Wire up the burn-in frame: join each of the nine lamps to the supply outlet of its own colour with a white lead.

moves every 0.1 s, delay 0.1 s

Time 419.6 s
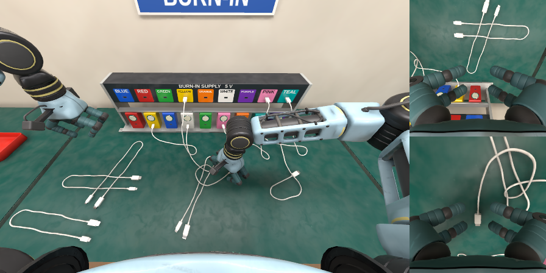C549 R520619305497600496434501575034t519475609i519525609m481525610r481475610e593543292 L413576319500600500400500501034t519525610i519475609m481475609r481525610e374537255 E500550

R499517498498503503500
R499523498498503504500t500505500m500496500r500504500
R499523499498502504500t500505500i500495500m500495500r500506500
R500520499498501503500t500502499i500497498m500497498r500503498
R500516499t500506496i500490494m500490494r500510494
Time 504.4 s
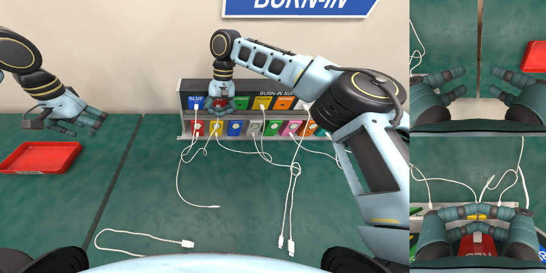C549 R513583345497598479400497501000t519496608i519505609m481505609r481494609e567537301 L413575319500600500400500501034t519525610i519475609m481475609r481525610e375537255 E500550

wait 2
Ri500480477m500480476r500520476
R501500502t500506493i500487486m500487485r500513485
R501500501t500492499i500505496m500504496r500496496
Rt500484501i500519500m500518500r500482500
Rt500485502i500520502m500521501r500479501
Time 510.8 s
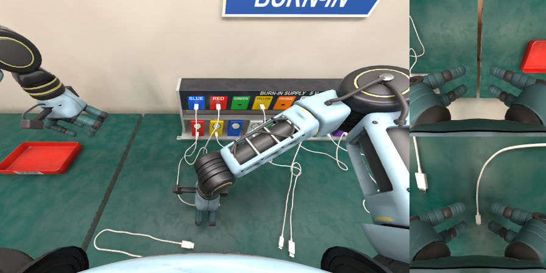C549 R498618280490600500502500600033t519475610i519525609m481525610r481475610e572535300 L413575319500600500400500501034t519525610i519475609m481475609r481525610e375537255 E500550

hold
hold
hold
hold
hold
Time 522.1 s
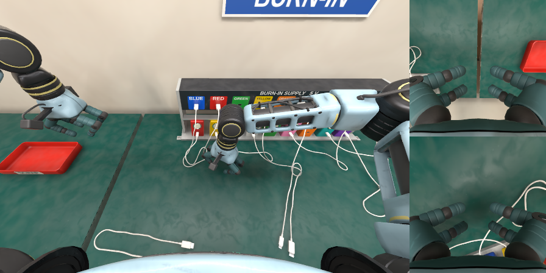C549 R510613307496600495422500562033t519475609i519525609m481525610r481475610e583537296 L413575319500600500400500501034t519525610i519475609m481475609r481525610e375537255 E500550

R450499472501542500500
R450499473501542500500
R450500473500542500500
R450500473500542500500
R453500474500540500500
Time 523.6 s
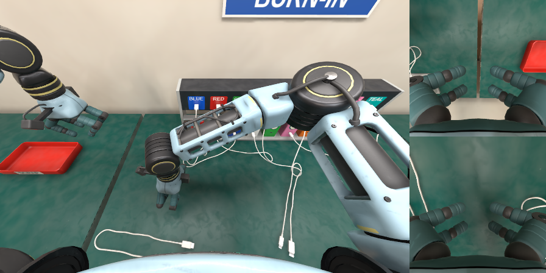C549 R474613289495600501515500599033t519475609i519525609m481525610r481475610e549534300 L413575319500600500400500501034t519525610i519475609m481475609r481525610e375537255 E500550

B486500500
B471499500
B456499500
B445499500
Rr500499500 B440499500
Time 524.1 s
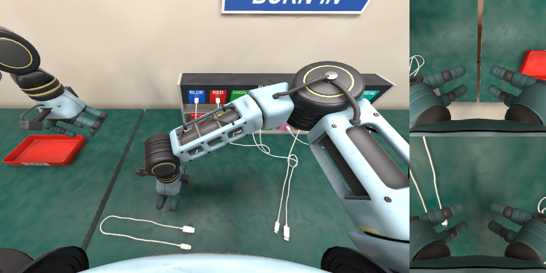C550 R474613288495600500514500599033t519475609i519525609m481525610r481475610e548534299 L413575318500600500400500501034t519525610i519475609m481475609r481525610e375537253 E500550

B440499500
B445499500
B455500500
R501500501 B469500500
B484500500
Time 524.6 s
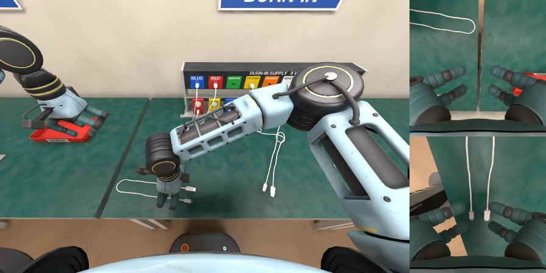C549 R474613290495600501515500599033t519475609i519525609m481525610r481475610e549534302 L413575319500600501400500501034t519525610i519475609m481475609r481525610e375537257 E500550

hold
hold
hold
hold
hold
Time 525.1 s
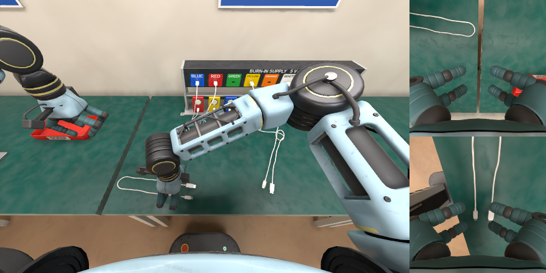C550 R474614289495600500514500599033t519475609i519525609m481525610r481475610e549534300 L413575319500600500400500501034t519525610i519475609m481475609r481525610e375537254 E500550

hold
hold
hold
hold
hold
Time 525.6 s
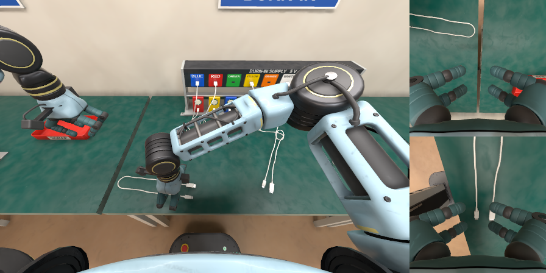C549 R474614289495600500514500599033t519475609i519525609m481525610r481475610e549534300 L413575319500600500400500501034t519525610i519475609m481475609r481525610e375537255 E500550

hold
R501507498500500501500t500505499i500495499m500491499r500504499
R502516498501501502500
R502526497501501503500t500505500i500495500m500494500r500505500
R502531497501501503500t500505500i500495500m500496500r500505500
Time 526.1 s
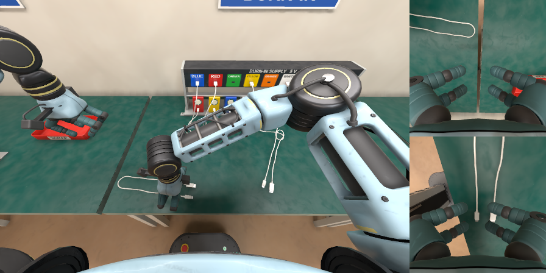C549 R474617289493600501515500599025t519480609i519520609m481518609r481478609e549536301 L413575319500600500400500501034t519525610i519475609m481475609r481525610e375537255 E500550

R502530497501501503500t500505500i500496500m500498500r500505500
R502526497500501503500t500501500i500499500r500501500
R502519498t500503498i500495497m500494497r500505497
R502515498t500500501i500499500m500499500r500501500
R501511499t500503499i500496498m500496498r500504498
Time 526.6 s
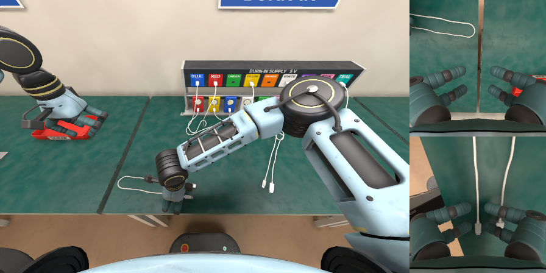C549 R474627288490600501516500599015t519484608i519515608m481514608r481484608e548541301 L413575319500600500400500501034t519525610i519475609m481475609r481525610e375537255 E500550

R501508499t500500501i500501501m500502501r500501501
hold
hold
hold
Rt500505500i500496501m500496501r500504501
hold
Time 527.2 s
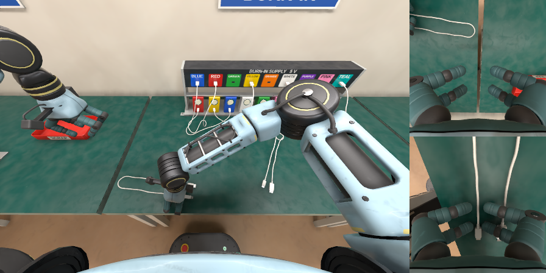C549 R474629288490600501516500599015t519484609i519516609m481514608r481485608e548542302 L413575319500600500400500501034t519525610i519475609m481475609r481525610e375537255 E500550

Rt500505500i500495500r500504500
Rt500505500i500495500m500495500r500505500
Rt500505500i500495500m500495500r500505500
R500500499t500505500i500495500m500495500r500505500
Rt500504500i500495500m500495500r500505500
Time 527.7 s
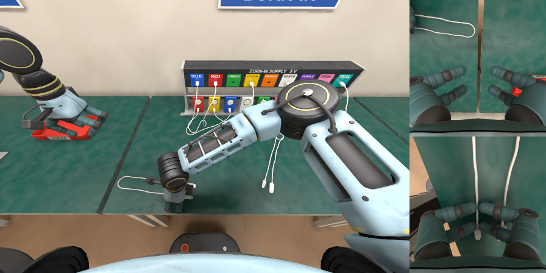C549 R474629288490600501516500599000t519493609i519509609m481508609r481491609e548542301 L413575319500600500400500501034t519525610i519475609m481475609r481525610e375537255 E500550

Rt500502499i500497498m500498499r500502499
Rt500503498i500495497m500496498r500504498
Rm500496497r500504497
Rt500503498
hold
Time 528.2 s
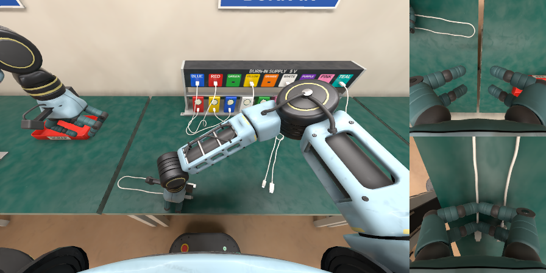C549 R474629288490600501516500599000t519495609i519507609m481506608r481494608e548542301 L413575319500600500400500501034t519525610i519475609m481475609r481525610e375537255 E500550

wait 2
R501499499
R501496499
R501492499
R501487499e502490499
R501482499i500495496m500496497r500504497
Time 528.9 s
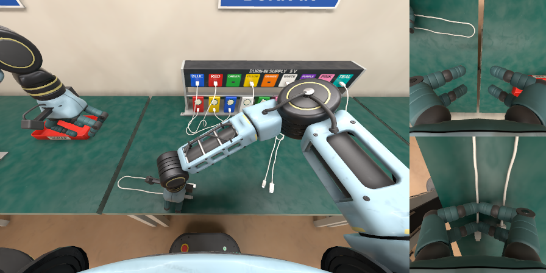C549 R474628288490600501516500599000t519495609i519507609m481506608r481494608e548542301 L413575319500600500400500501034t519525610i519475609m481475609r481525610e375537255 E500550

R501480499t500504497i500494496m500495497r500505497
R501481499
R501486500i500493495m500494496r500506496
Rt500505496m500493495
Ri500492494r500507494
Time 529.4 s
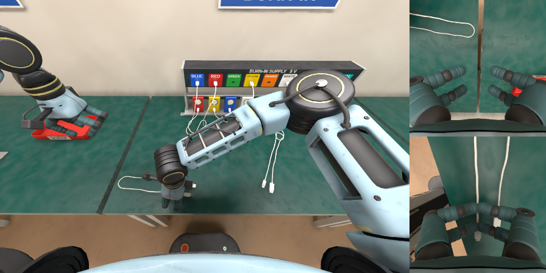C549 R474621288490599501516500599000t519495609i519506609m481505609r481494609e549537301 L413575319500600500400500501034t519525610i519475609m481475609r481525610e375537255 E500550

Rm500492494r500508494
Rt500505496i500491493
Rt500506496m500491493r500509493
Ri500490492 B501500500
Rt500506495m500490492r500510492 B508496500
Rt500507495i500489492 B520490500
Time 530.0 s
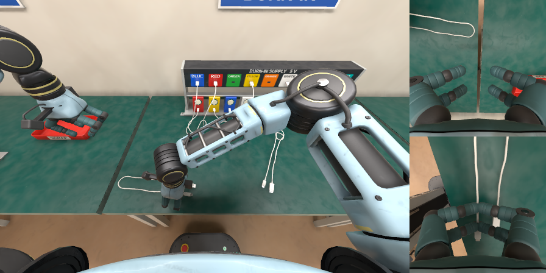C549 R474621288490600501516500599000t519496608i519506609m481505609r481494608e550537302 L413575319500600500400500501034t519525610i519475609m481475609r481525610e375537256 E500550

R502500501i500489491m500489491r500511491 B533483500
Rt500507494i500488490m500488490 B543478500
Rt500508494r500512490 B548475500
Ri500487489m500487489r500513489 B547475501
R500499498501500500500t500508494 B540479501
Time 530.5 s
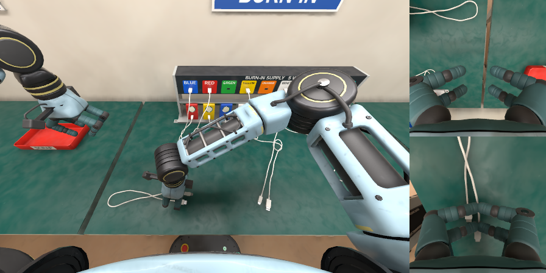C550 R474621288490599501516501599000t519496608i519506608m481505609r481494609e551537303 L413575319500600500400500501034t519525610i519475609m481475609r481525610e376536257 E500550

Rt500509493i500486488m500486488r500514488 B529484500
Rm500486487 B516492500
Rt500509492i500485487r500515487
Ri500485486m500485486r500515486
Rt500510492i500484486r500516486
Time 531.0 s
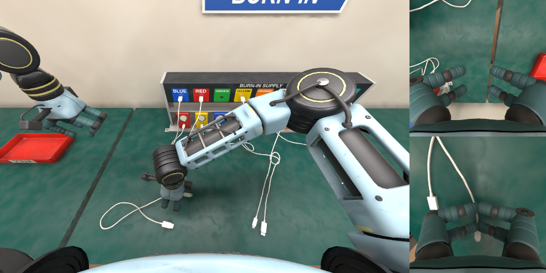C550 R474621287490599502516500599000t519496608i519506608m481505609r481494609e549537300 L413575318500600500400500501034t519525610i519475609m481475609r481525610e374537253 E500550

Rt500510491i500484485m500484485r500516485
Rm500484484r500516484
Ri500483484m500483483r500517483
Rt500511491
Rt500511490i500482483m500482482r500518482
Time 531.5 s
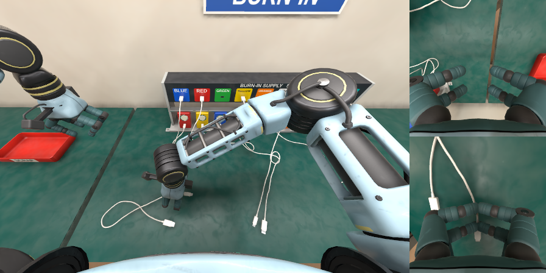C549 R474621288490599502516500599000t519496608i519506608m481505609r481494609e549537301 L413575319500600500400500501034t519525610i519475609m481475609r481525610e375537254 E500550

hold
R501500499t500512489i500482482m500482481r500518481
Ri500481481m500481480r500519480
hold
Rt500513488i500481480m500481479r500520479
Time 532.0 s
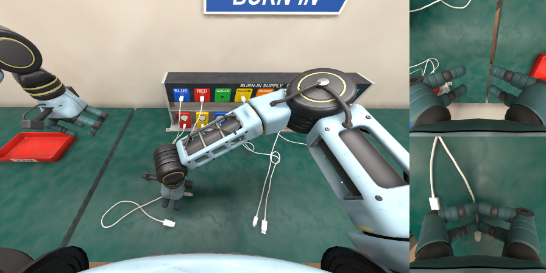C549 R474621288490599502516500599000t519496608i519505608m481505609r481494609e549537301 L413575319500600500400500501034t519525610i519475609m481475609r481525610e375537255 E500550

Ri500480479m500480478
Rr500520478
Rt500513487i500480478m500479477r500520477
Rr500521477
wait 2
R504490501500498500500
R508481504500496500500
R520476511500489500500m500479476
R533477518499482500500
R546483526499474500500
